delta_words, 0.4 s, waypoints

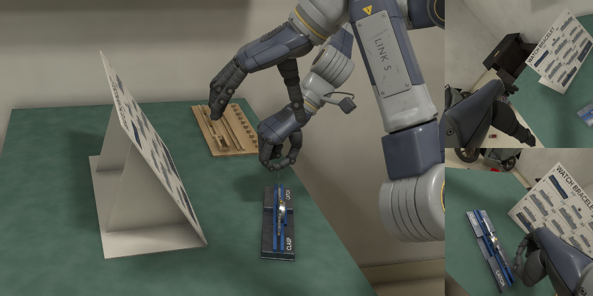R 133 587 1107, -2 100 3, -90 0 -43, 0, tips 17 39 106, 20 51 108, 6 43 69, -10 41 60, -21 40 54. L 65 334 810, 0 100 0, 99 0 -16, 96, tips 15 12 123, 21 -106 124, 4 -106 125, -13 -107 122, -28 -104 102. Base. Camera 676, 1 44 90, 100 -3 0

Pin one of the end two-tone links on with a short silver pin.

R right 3 down 17t501503498i500497499m500500501r500500500l500500500 B500500500
